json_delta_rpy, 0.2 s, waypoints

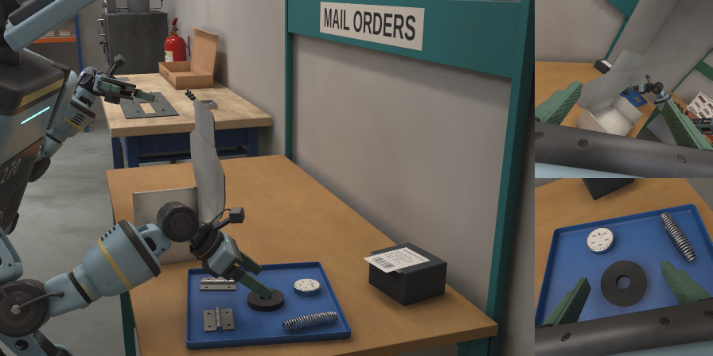R 641 -205 860, 74 14 -66, 19 -98 1, 96. L 288 413 1130, 72 -69 -7, -64 -70 32, 110. Base. Camera 652 -1312 1421, 0 95 -30, 100 -1 -1

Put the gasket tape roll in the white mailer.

{"right": {"position": {"x": 2.5, "y": 2.6, "z": -4.0}}, "left": {"position": {"x": 0.0, "y": 0.3, "z": 0.1}}}
